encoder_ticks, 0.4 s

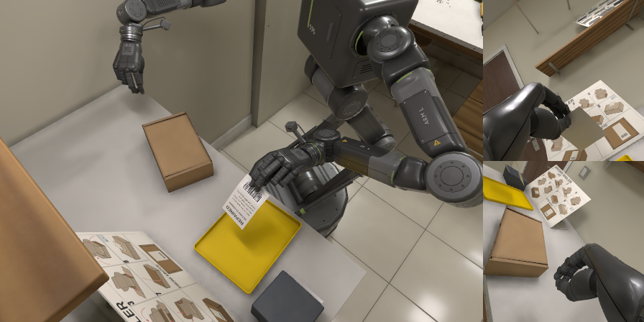R joints 71 31 -60 65 102 -61 -48, 608 -112 979, 9 23 -97, 36 90 24, 0, tips 16 42 123, 24 50 125, 6 49 125, -10 41 60, -22 41 55. L joints 57 81 -104 139 -54 -92 115, 399 356 1021, 85 28 -44, -42 -15 -90, 0, tips 16 -43 123, 23 -53 125, 6 -52 124, -10 -43 55, -22 -41 51. Torso joints 319. Base. Camera 572 712 1664, -20 -55 -81, -94 33 1
2853,2401,1362,2783,3205,1355,1504,0,16,42,123,24,50,125,6,49,125,-10,41,60,-22,41,55,2698,2967,862,3627,1438,999,3359,0,16,-43,123,23,-53,125,6,-52,124,-10,-43,55,-22,-41,51,319,0,0,2048

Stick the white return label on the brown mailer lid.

2852,2401,1362,2782,3206,1356,1503,0,16,44,123,24,49,125,6,48,124,-10,41,59,-21,41,54,2736,2737,881,3573,1492,928,3241,0,19,-73,107,19,-34,116,4,-37,115,-10,-43,56,-21,-41,51,319,0,0,2048
